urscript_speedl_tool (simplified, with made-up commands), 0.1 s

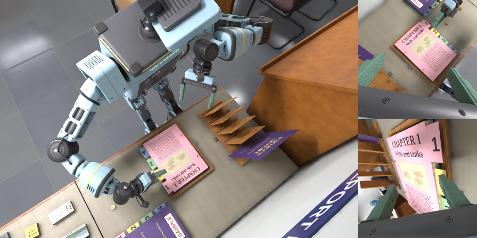R -108 1111 222, 68 58 46, -47 82 -33, 72. L 54 816 462, -16 81 -57, -93 8 37, 110. Base. Camera 1195, -2 90 43, 100 2 0

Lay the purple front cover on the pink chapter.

right: speedl(in_tool([0.036, -0.129, -0.081, 0.16, 0.08, -0.23]), a=5)
right: rq_move(104)
left: speedl(in_tool([0.000, 0.000, 0.000, 0.00, 0.00, 0.00]), a=5)
left: rq_move(0)
set_base([0.000, 0.000, 0.00])
